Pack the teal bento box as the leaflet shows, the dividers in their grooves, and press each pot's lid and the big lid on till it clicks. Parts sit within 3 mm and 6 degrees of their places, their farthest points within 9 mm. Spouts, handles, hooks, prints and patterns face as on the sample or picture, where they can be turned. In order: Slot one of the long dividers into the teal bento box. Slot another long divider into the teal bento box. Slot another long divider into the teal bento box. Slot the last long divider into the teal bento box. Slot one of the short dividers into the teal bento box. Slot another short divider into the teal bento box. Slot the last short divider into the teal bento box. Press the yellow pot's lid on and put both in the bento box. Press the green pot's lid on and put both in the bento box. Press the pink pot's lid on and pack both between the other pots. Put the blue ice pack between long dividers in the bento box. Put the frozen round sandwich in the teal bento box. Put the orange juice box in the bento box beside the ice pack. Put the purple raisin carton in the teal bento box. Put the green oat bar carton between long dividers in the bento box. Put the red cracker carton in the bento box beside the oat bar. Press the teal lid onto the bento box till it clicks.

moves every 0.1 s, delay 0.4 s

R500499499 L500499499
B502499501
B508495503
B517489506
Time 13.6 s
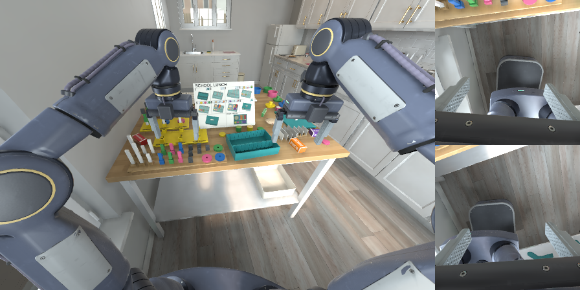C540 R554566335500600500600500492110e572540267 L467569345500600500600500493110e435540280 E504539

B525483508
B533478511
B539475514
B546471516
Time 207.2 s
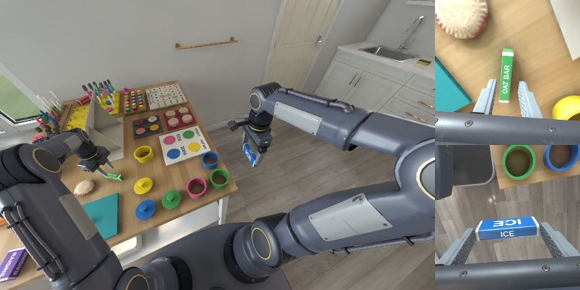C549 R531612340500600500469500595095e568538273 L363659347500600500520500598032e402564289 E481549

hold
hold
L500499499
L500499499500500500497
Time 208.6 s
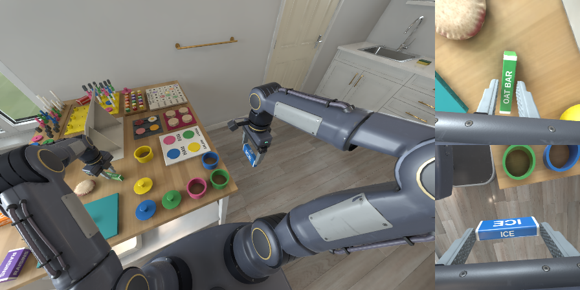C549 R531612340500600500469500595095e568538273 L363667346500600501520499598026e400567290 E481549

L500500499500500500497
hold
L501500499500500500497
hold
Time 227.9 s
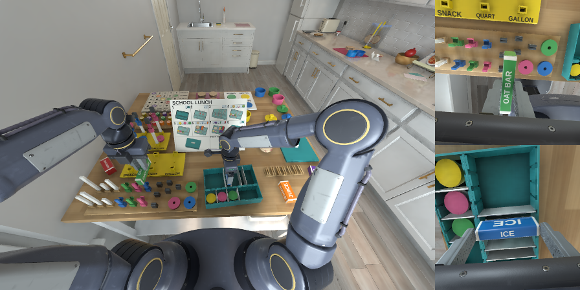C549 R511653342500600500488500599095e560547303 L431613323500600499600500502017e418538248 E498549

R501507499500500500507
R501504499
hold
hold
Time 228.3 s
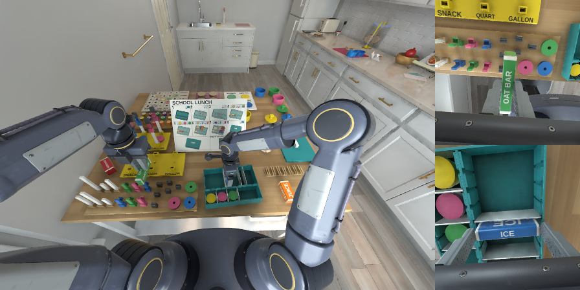C549 R510660342499600499488501599095e558550307 L431613323500600499600500502017e418538247 E498549

hold
hold
hold
R500500499
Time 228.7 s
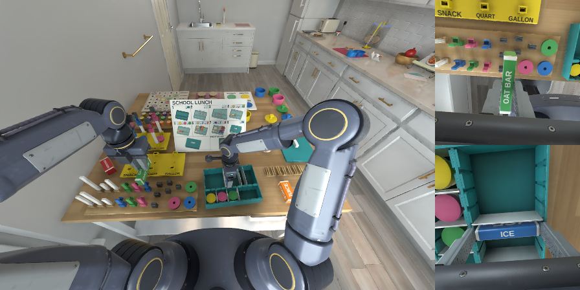C549 R511662342499600499488500599095e558551308 L431613323500600499600500502017e418538248 E498549

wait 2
R501495500500500501508
R503489502
R511486509500502500500
R520486518500506500500
R528490524500511500500
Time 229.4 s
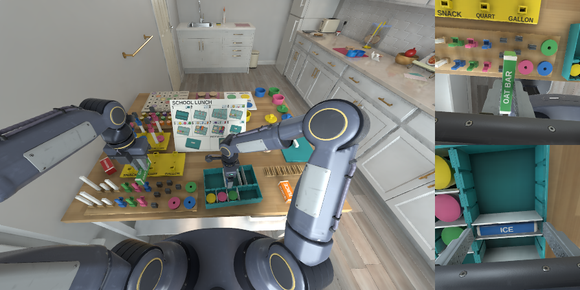C549 R511662342499600500488500599102e558550308 L431613323500600499600500502017e418538248 E498549

R531494526500515500500
R530497526500518500500
R528499526500518499500
R528500525500518499500
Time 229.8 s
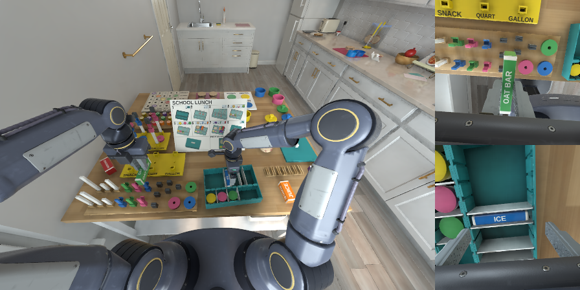C549 R515657346499600500492500600110e561549306 L431613323500600499600500502017e418538248 E498549

R529500525500518500500
R529500525501518500500
R529500526501518500500
R528499525500519499500
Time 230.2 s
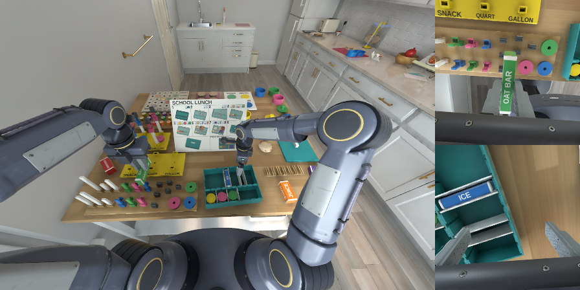C549 R527656357499600499516501599110e565551307 L431613323500600499600500502017e417538247 E498549

R528499525500518499500
R528499525500518500500
R530499526500518500500
R529500526500518500500
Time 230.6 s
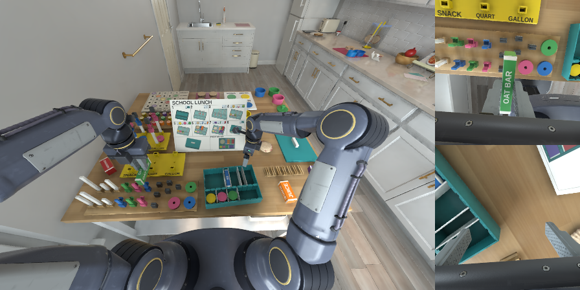C549 R540656369499600500542501591110e568554309 L431613323500600499600500502017e417538247 E498549

R528500526501518499500
R529500526501519499500
R530501526500518500500
R529505526500514500500
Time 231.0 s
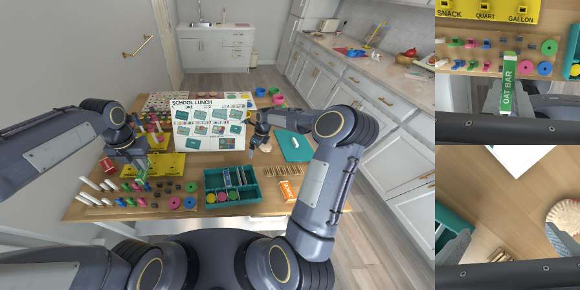C549 R552656380499600499565501576110e569559314 L431613323500600499600500502017e417538247 E498549

R527508524501509500500
R518509515501504500500
R509508507
R503505502
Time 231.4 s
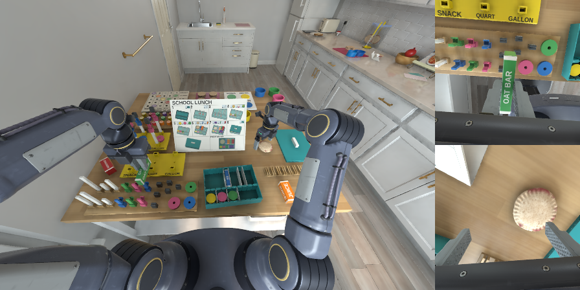C549 R564656391499600500583501556110e571566320 L431613323500600499600500502017e417538247 E498549

hold
R500499499
hold
hold
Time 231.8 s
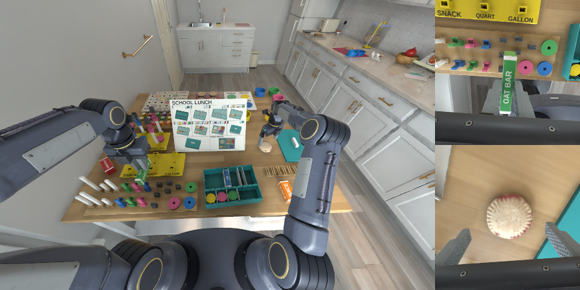C549 R572660398499600500587501549110e572574325 L431613322500600499600500502017e417538247 E498549

hold
hold
R499499499
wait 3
R500504500
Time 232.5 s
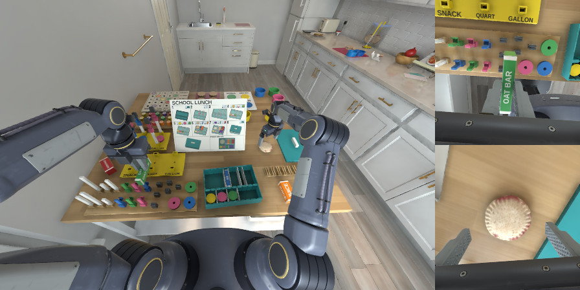C549 R572661399499600500587500549110e572574325 L431613323500600499600500502017e417538247 E498549

R500511500500501499500
R501519499
R500524499
R501520499
R500514499
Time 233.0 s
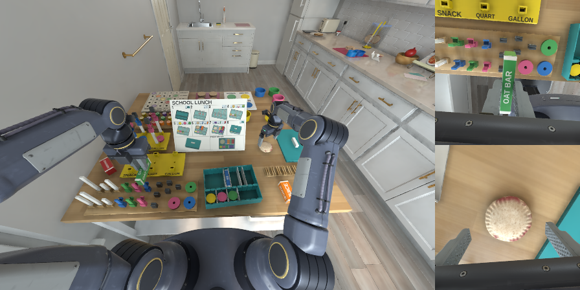C549 R572662399500600500587500549110e572574325 L431613323500600499600500502017e417538247 E498549

R500506499
hold
R500499499
R500499500500500500497
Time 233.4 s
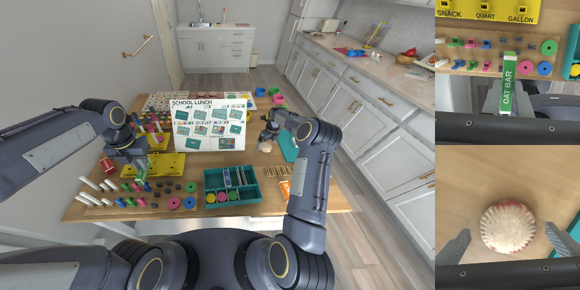C549 R572671399500600500588500548110e572578328 L431613323500600499600500502017e417538247 E498549

hold
R500499499
hold
R500499499500500500497
hold
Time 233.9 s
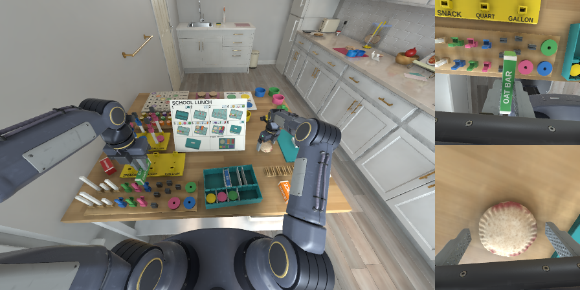C549 R572672399500600500588500548110e572579328 L431613323500600499600500502017e417538247 E498549

R500499499500500500497
hold
R500499499500500500497
hold
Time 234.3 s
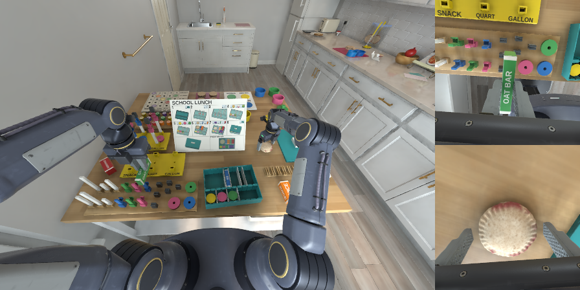C549 R572672399500600500588500548104e572579328 L431613323500600499600500502017e417538247 E498549

R500499499500500500497
hold
R500499499500500500497
hold
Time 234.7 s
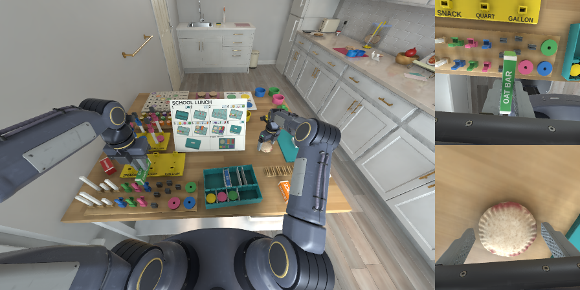C549 R572672399500600500588500548098e572579328 L431613323500600499600500502017e417538247 E498549

R500500499500500500497
hold
R500500499500500500497
hold
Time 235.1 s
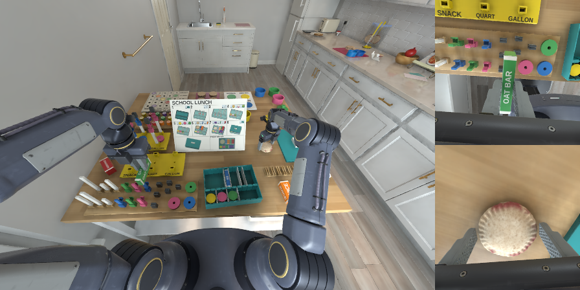C549 R573672399500600500588500548092e572579328 L431613323500600499600500502017e417538247 E498549

R500500499500500500497
R500500499500500500497
R500500499500500500497
R500500499500500500497
R500500499500500500497
R500499499501500500497
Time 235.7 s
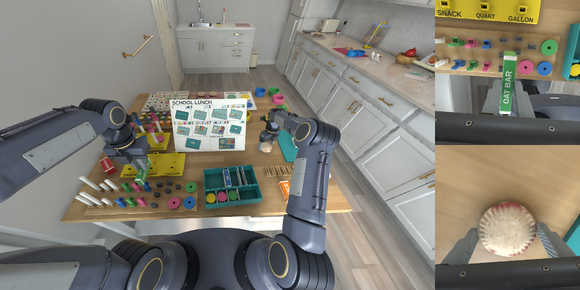C549 R573672399500600500588500548088e572579328 L431613323500600499600500502017e417538247 E498549

R500494499
R500486499500500500497
R499473499
R498464498
R491464492500500500497
R482470485500499500500
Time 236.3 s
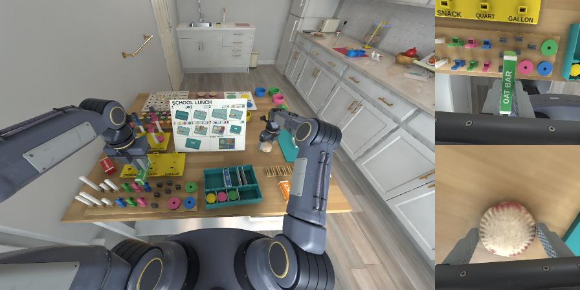C549 R573671399500600500588500548086e572579328 L431613323500600499600500502017e417538247 E498549

R470479477500496500500
R462488470500494500500
R457494466500493500500
R456497465500493500500
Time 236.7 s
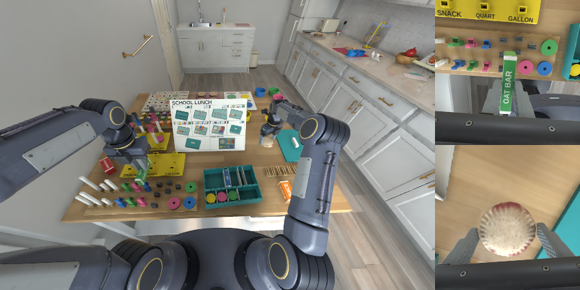C549 R570657397500600500588500548085e571572324 L431613322500600499600500502017e417538247 E498549

R456499465500493500500
R457499466499493500500
R456499465499492500500
R455499465500492501500
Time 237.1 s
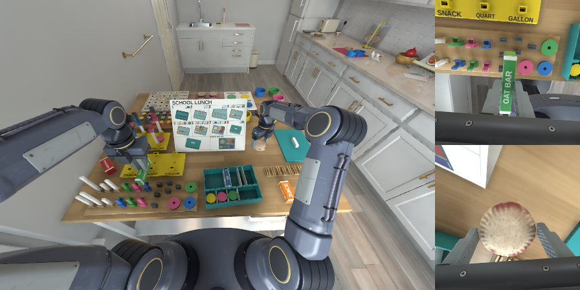C549 R554653385501600500583499555085e567560316 L431613323500600499600500502017e417538247 E498549

R457499466500493501500
R457499467500493500500
R457500467500492500500
R457499466500492500500
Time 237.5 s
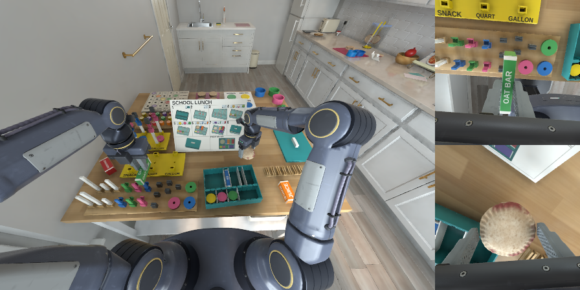C549 R535653370501600500577499564085e562553310 L431613323500600499600500502017e417538247 E498549

R457500465500493500500
R458501466499494500500
R461504469499495501500
R468506475500497501500
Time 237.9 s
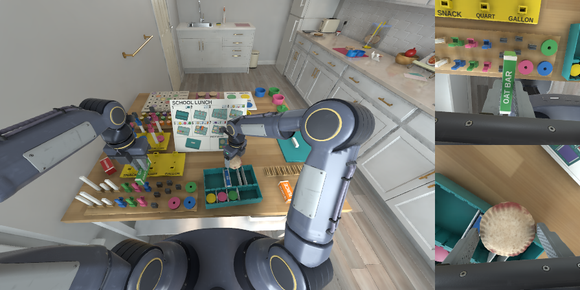C549 R516653357501600500569499572085e555549306 L431613323500600499600500502017e418538247 E498549

R479508483
R489508490
R497505496
hold
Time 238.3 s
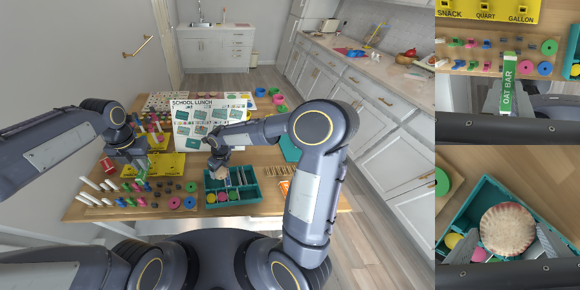C549 R499654343500600500563500578085e547547304 L431613323500600499600500502017e418538248 E498549

hold
hold
hold
hold
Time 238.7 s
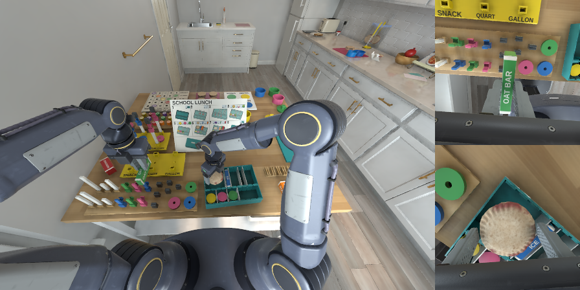C549 R494657340500600500562500578085e543547304 L431613323500600499600500502017e418538247 E498549

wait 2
R501504500
R501510499500499500500
R501515499
R501518499
R501520499
R501519499
R501514499
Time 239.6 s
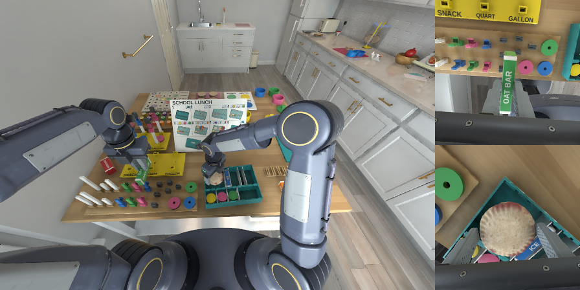C549 R495658340500600500562500578085e542548306 L431613323500600499600500502017e418538248 E498549

R501509499500500500505
R501504499
hold
hold
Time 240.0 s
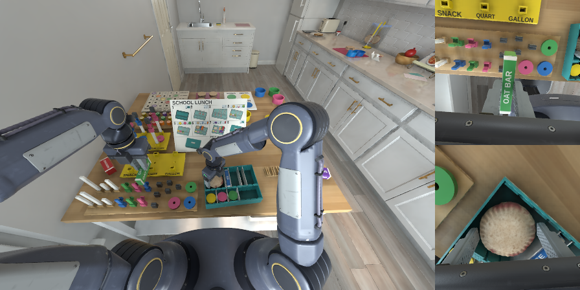C549 R495667340500600500562500579085e539551309 L431613323500600499600500502017e418538247 E498549

hold
hold
R500494499
R500487499500500500497
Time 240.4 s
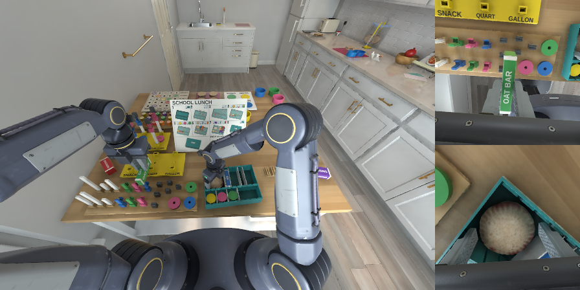C549 R495670340500600500562500579090e538553311 L431613323500600499600500502017e418538247 E498549

R501477499
R505471498
R518473496500502500500
R532481494500505500500
R543490493500509500497
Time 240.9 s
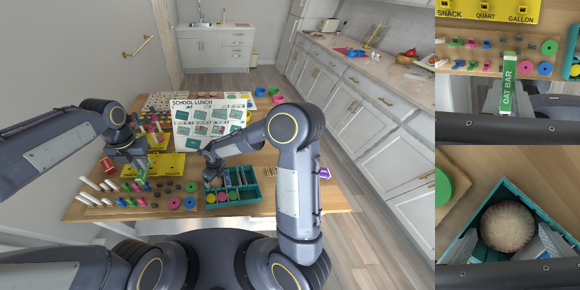C549 R495667340500600500562500579090e539552309 L431613323500600499600500502017e418538247 E498549

R550495491500513500500
R554498491500515500497
R554499490500516500500
R553499490500516500497
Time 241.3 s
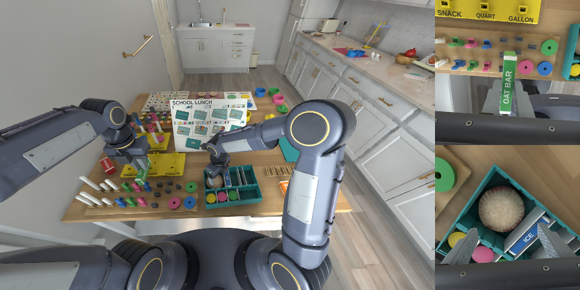C549 R502657339500600500564500577087e547546303 L431613323500600499600500502017e418538248 E498549

R554499490500517500500
R554500491500516499497
R553500491500516499500
R553499491500516500497
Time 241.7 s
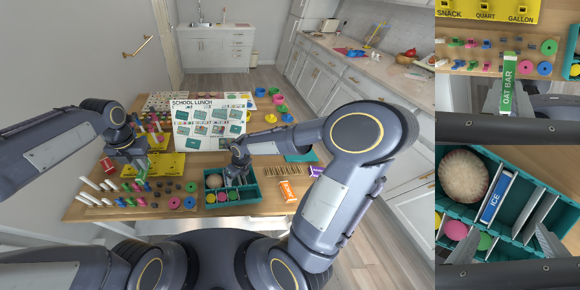C549 R520656336500600500577500564081e559542294 L431613323500600499600500502017e417538248 E498549

R553499491500516500500
R554500490500515499497
R553501490500515499500
R548502491500511500497
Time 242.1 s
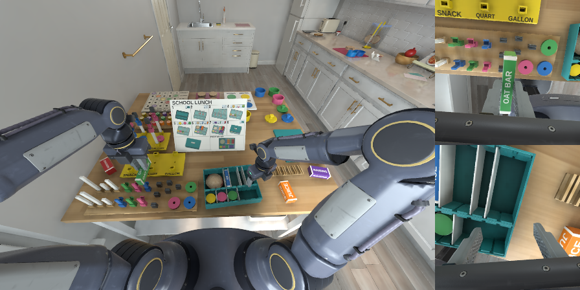C549 R543656332500600500590500543075e569540284 L431613323500600499600500502017e417538248 E498549

R540504493500507500500
R528506495500504499497
R515506497
R507504498500500499497
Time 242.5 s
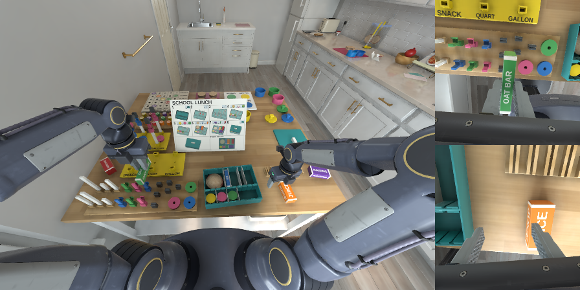C549 R569656328500600500598500519069e575539276 L431613323500600499600500502017e417538248 E498549

hold
R499499499500499500497
R499499499
R500499499500500500500
